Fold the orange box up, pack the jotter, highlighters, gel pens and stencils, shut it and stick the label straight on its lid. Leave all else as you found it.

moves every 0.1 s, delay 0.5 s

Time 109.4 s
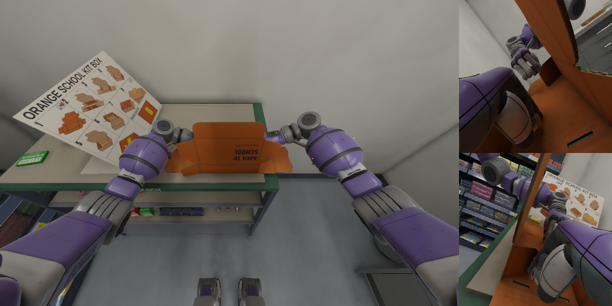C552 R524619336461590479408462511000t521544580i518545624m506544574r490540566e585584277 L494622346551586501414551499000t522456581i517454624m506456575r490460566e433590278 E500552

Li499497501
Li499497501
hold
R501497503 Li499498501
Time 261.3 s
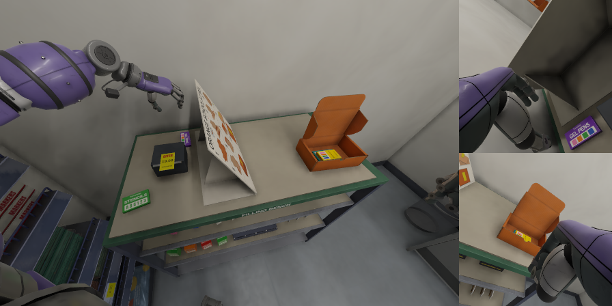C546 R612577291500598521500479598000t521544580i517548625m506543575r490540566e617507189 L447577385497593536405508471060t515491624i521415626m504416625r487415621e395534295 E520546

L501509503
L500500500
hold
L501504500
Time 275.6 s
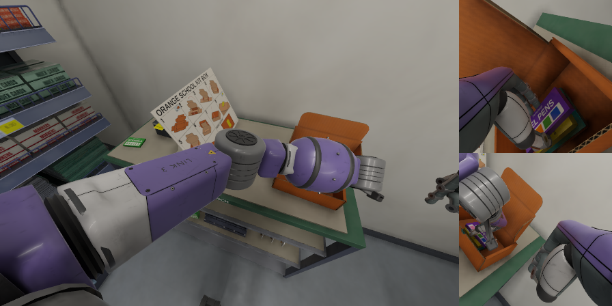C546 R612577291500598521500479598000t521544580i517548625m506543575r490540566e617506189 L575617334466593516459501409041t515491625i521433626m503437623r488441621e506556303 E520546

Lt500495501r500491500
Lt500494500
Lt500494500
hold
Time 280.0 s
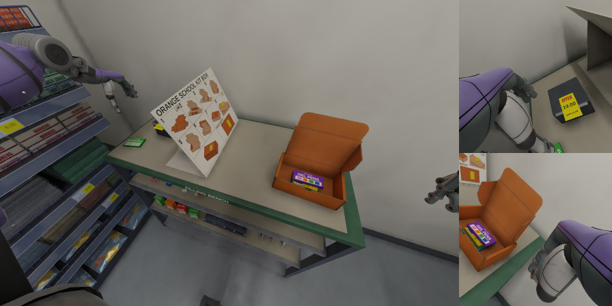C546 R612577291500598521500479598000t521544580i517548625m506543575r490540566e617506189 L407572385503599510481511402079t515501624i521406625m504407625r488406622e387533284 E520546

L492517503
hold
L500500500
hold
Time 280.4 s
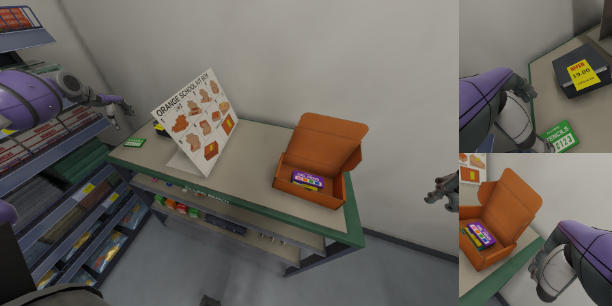C546 R612577292500598521500479598000t521544580i517548625m506543575r490540566e617507189 L390598391501600504485504401079t515501624i521406625m504407625r488406622e395542294 E520546

L501510500t500498500i500501500r500502500
L502529500500499500500t500491501i500504501m500502500
L502541500t500498500i500501500m500501500
L501538500500499500500t500492500i500504500m500503500
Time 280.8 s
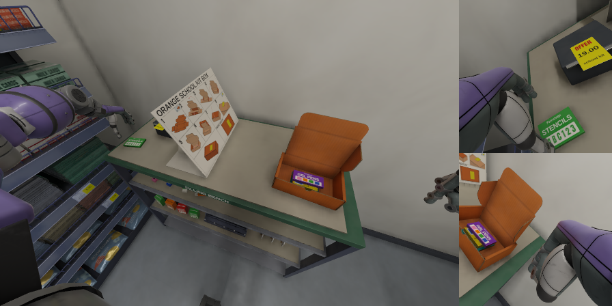C546 R612577292500598521500479598000t521544580i517548625m506543575r490540566e617507189 L387605392501600503486503401079t515501624i521406625m504407625r488406622e397544296 E520546

L500528499t500502499i500500499m500501500
L500520499t500502500
L501513500
Li500499500
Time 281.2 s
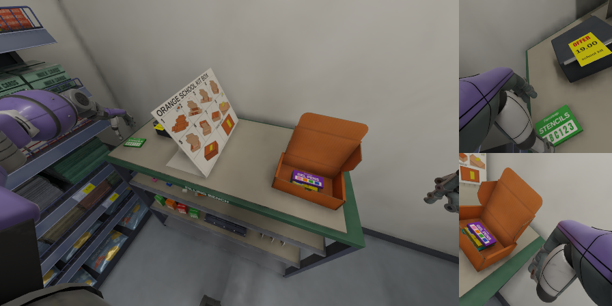C546 R612577292500598521500479598000t521544580i517548625m506543575r490540566e617507189 L388613392501600503487503401074t515496625i521408626m504407625r488407621e399548298 E520546

hold
hold
L500504499500500500500
Lt500495500i500506500m500505500r500505500
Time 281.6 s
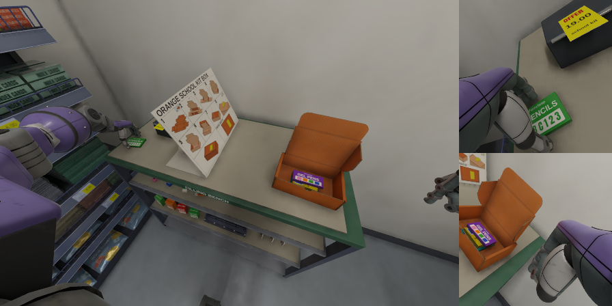C546 R612577292500598521500479598000t521544580i517548625m506543575r490540566e617507189 L388624391501600503488503401073t515497624i521409625m504409625r488408621e403553300 E520546

hold
L500503500i500506500m500505500r500505500
Lt500495500i500506500m500505500r500505500
Lt500494500i500506500m500505500r500505500
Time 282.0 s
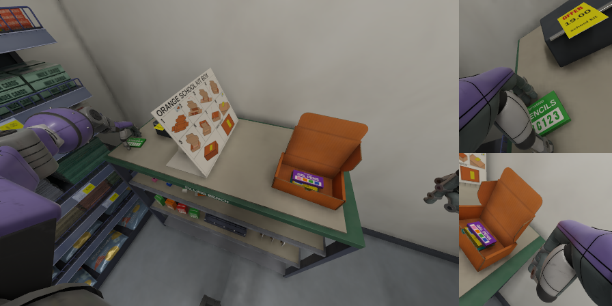C546 R612578292500598521500479598000t521544580i517548625m506543575r490540566e617507190 L388624392501600502488502401074t515497624i521409625m504409625r488408621e403553300 E520546

Li500505500m500505500r500505500
Li500505500m500505500r500505500
Lt500493500i500505500m500505500r500505500
Li500505500m500505500r500505500
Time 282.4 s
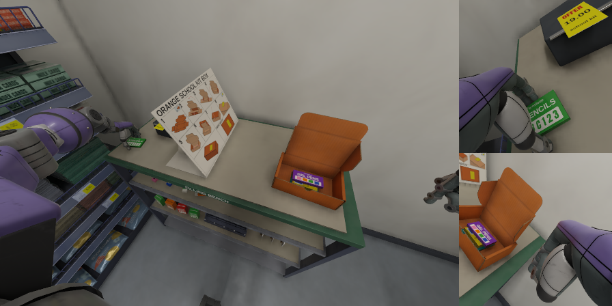C546 R612578292500598521500479598000t521544580i517548625m506543575r490540566e617507190 L388624392500600502488502401067t515496624i521415625m504414625r488413621e403553300 E520546

Li500505500m500505500r500505500
Lt500492500i500505500m500505500r500505500
Lt500497500i500499500m500505500r500505500
Lm500505500r500505500
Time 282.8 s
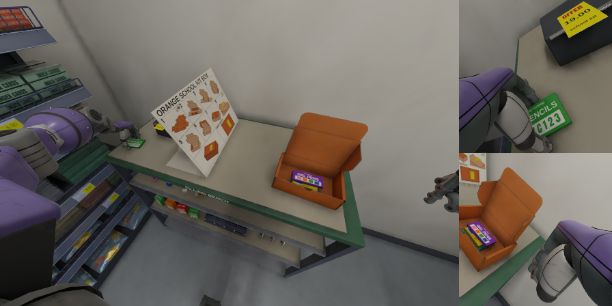C546 R612577292500598521500479598000t521544580i517548625m506543575r490540566e617507190 L388624391500600502488502401060t515496624i521421625m504420625r488419621e403553300 E520546

Lm500502500r500505500
Lt500489500i500505499m500502499r500501500
Lt501480500i500510499m500504499r500502500
Lt501474498i500513498m501506498r500503499
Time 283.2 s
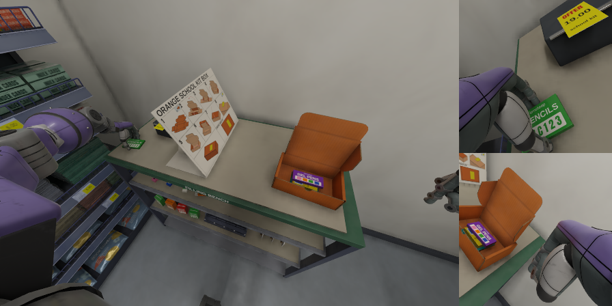C546 R612577292500598521500479598000t521544580i517548625m506543575r490540566e617507190 L388624392500600502488502401056t515496624i521426625m504425626r488426622e403553300 E520546

Li500510498
Lt501474498i500510498m500506498
hold
L501503501
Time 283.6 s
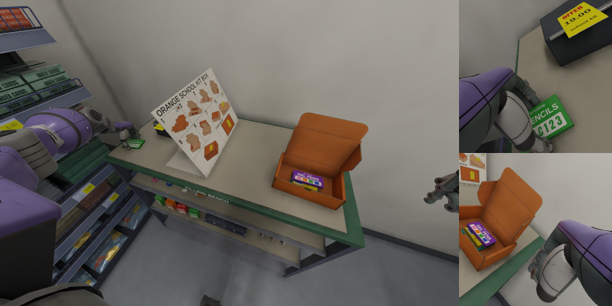C546 R612577292500598521500479598000t521544580i517548625m506543575r490540566e617507190 L388624392500600502488502401055t515496624i521426625m504426625r488427622e403553300 E520546

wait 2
L501497501
L501488501
L500469501
L501452500
L507440497501501500500
L514435494502502500500
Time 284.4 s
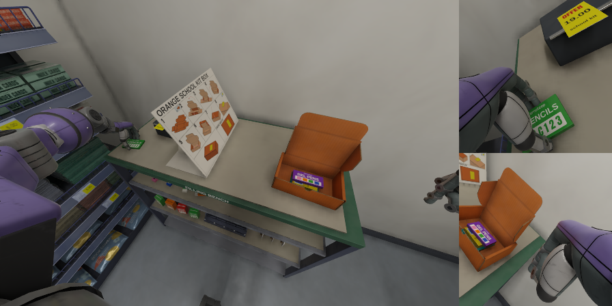C546 R612577292500598521500479598000t521544580i517548625m506543575r490540566e617507190 L388624391500600502488502401052t515495624i521428625m503427625r488428621e403553300 E520546

L521433492503502499500
L526437490503503499500t499476498i499512498m501506499
L531439488503503499500
L536441487504504499500
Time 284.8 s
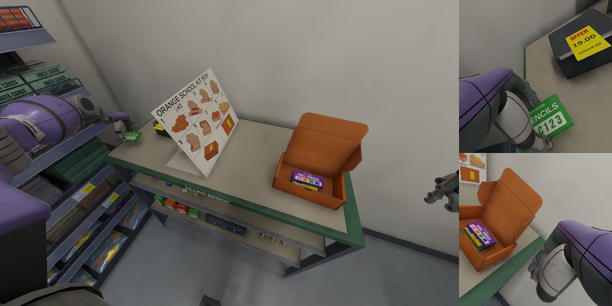C546 R612577292500598521500479598000t521544580i517548625m506543575r490540566e617507189 L388610392500600503488503401052t516494624i521427625m503427625r488428621e398547297 E520546

L542447486504504499500
L547451486503504498500m500509497
L551452485503504498500
L551455485503504499500
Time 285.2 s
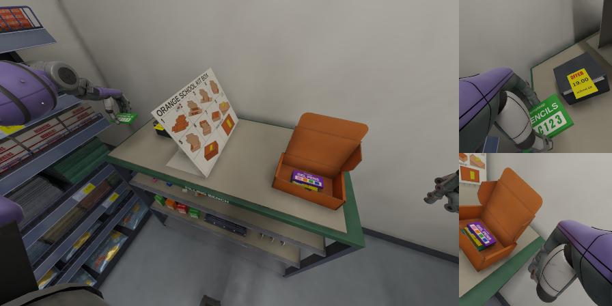C546 R612577292500598521500479598000t521544580i517548625m506543575r490540566e617507189 L398582388501600507484507402052t515493624i521426625m504426625r488428621e390536288 E520546

L553460483503504499500
L556466482503505499500
L560477480502505499500e508498516
L564487478502505499500t502477498m500508498
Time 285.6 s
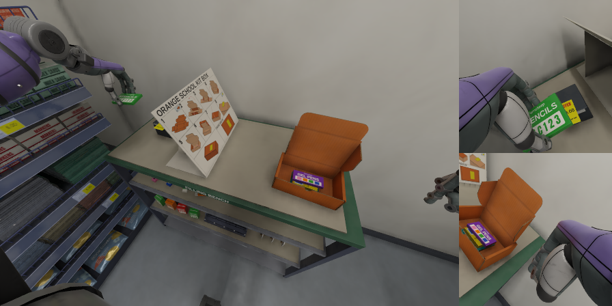C546 R612577292500598521500479598000t521544580i517548625m506543575r490540566e617507189 L416560382503599513479513403052t514493624i521426625m504426626r488429621e387531283 E520546

L566494475502506499500
L566500474501506499500
L564508474500505499500
L562514473500504499500
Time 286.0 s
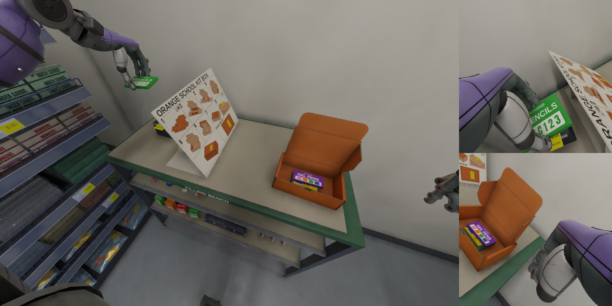C546 R612577291500598521500479598000t521544580i517548625m506543575r490540566e617507189 L438544375504598517474518405052t514493624i521426625m504426626r488429621e389531287 E520546

L561518471500504499500
L559520471500504500500e530505528
L561522471499505500500e538506531
L560522472499504500500e543507531
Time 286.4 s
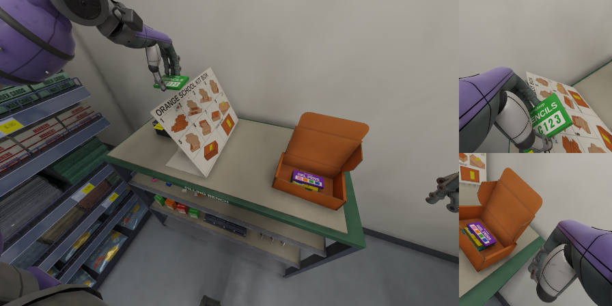C546 R612577291500598521500479598000t521544580i517548625m506543575r490540566e617506189 L465542364506598519467520408052t515493624i521426625m504426626r488430621e394530295 E520546

L558529474498503500500e548512529
L557532476497502501500e552514526
L556538478496502502500e555517522
L556540479496502502500e556519517
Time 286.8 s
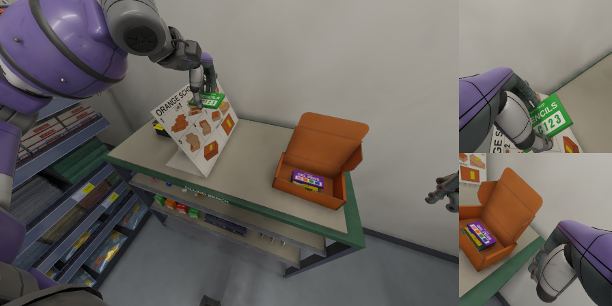C546 R612577291500598521500479598000t521544580i517548625m506543575r490540566e617506189 L494551351508598519461521410052t515493624i521426625m503426626r488430621e410534310 E520546

L554540479496502502500e555521512
L553539479496502501500e555521506
L554540479496501501500e556521502
L554539481496501502500e555519497
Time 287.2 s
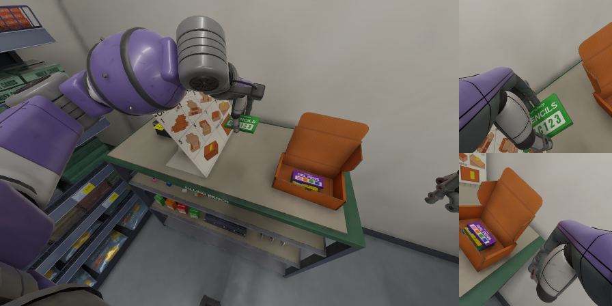C546 R612577291500598521500479598000t521544580i517548625m506543575r490540566e617507189 L518564341507599515458516411052t515493624i521426625m503426626r488430621e431540321 E520546

L555539485496501502500e556519492
L556538490495499502500e555517488
L553533499496498501500t500477497i500513497r500500501e551513485
L548530508496497501500e546509483
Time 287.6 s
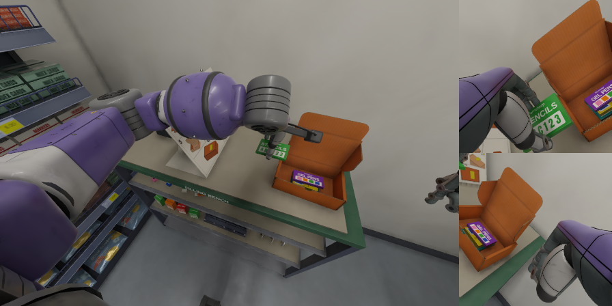C546 R612577291500598521500479598000t521544580i517548625m506543575r490540566e617506189 L538579332505599509456511411052t515493624i521426625m503426626r488430621e449546324 E520546

L533524515498497501500e531506487
L519522517r500502500e517506491
L508523514500500499500e506508494
L504525510e502510495
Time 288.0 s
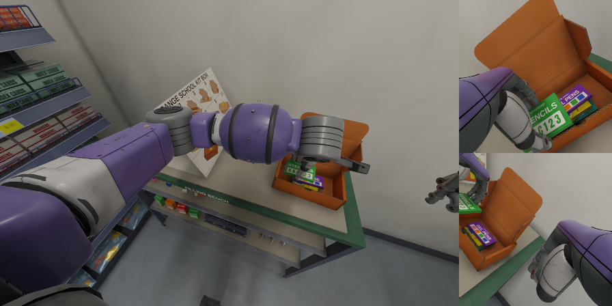C546 R612577291500598521500479598000t521544580i517548625m506543575r490540566e617506189 L560595326501600503456503410052t515493624i521426625m503426626r488430621e472553321 E520546

L502524507
L501518505
L500509503
hold
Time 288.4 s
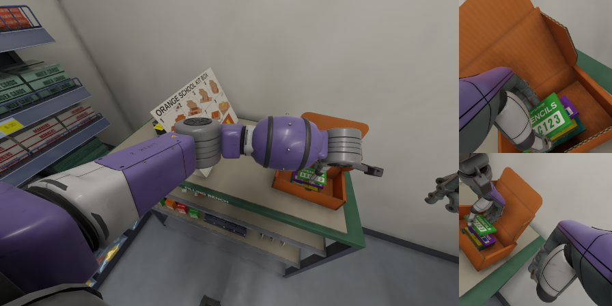C546 R612577291500598521500479598000t521544580i517548625m506543575r490540566e617506189 L573605332499600500459500409052t514493624i521426625m503426626r488430622e487557315 E520546

hold
hold
Lt501483499i500508498m501506498
Lt500494500i500503500m500502500r500501500
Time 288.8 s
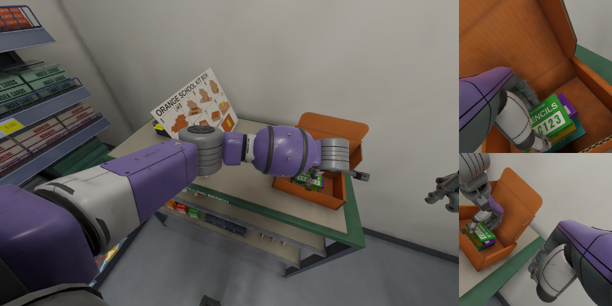C546 R612577291500598521500479598000t521544580i517548625m506543575r490540566e617506189 L574613334500600500458500409051t514492624i521427625m503426626r488430622e488560313 E520546

Lt500501500i500499500m500499500r500499500
L499504500499499501500t500501500i500498500m500499500r500498500
Lt500501500i500498500m500498500r500497500
Lt500501500i500498500m500497500r500496500
Lt500504500i500493500m500493500r500491500
Lt500503500i500488500m500488499r500485500
Lt501500500i500488500m500489499r500482500
